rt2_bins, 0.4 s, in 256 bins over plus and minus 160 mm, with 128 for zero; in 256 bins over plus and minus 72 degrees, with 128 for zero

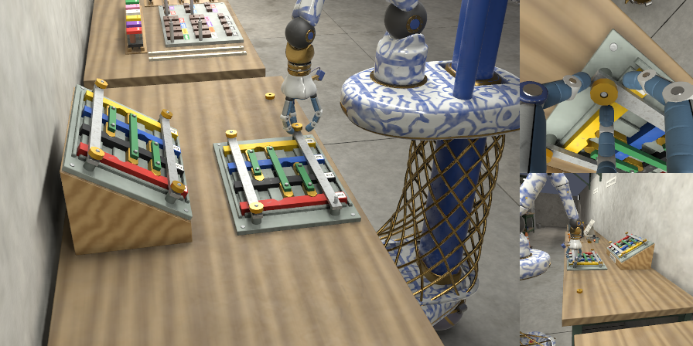R 375 109 57, 0 0 -100, -14 99 0, 40, tips 0 -28 146, 25 14 147, -24 14 146. Base. Camera 741 1559 784, -15 -85 -51, -98 18 0

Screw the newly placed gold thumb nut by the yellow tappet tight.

0 128 128 127 128 127 220 198 128 132 128 125 127 128 130 126 128 128 128 128
